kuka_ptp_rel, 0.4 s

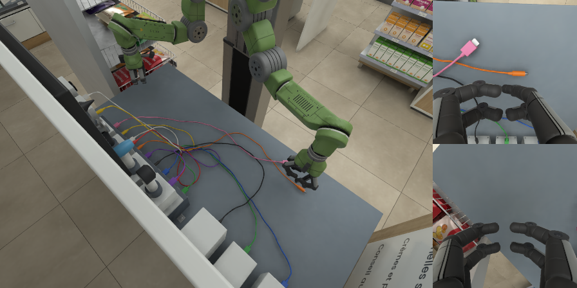R joints 9 -10 2 124 113 156 44, 349 -241 72, 0 0 -100, 50 86 0, 15, tips 19 -16 130, 18 16 130, -18 16 131, -18 -16 131. L joints 77 -33 70 59 152 114 -18, 204 539 56, 17 2 -98, -9 100 0, 0, tips 0 1 146, 18 -13 110, -18 -11 108, -18 10 109. Torso joints 833. Base. Camera 633 580 821, -35 -38 -85, -74 67 1

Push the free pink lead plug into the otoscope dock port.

R: GRIP(15.3)
L: PTP_REL {A1 3.16, A2 0.72, A3 -3.90, A4 -0.75, A5 2.59, A6 -4.78, A7 -1.33}
L: SET_thumb({thumb_x -0.5, thumb_y 0.4, thumb_z 1.5})
L: SET_index({index_x 0.0, index_y 0.9, index_z -0.3})
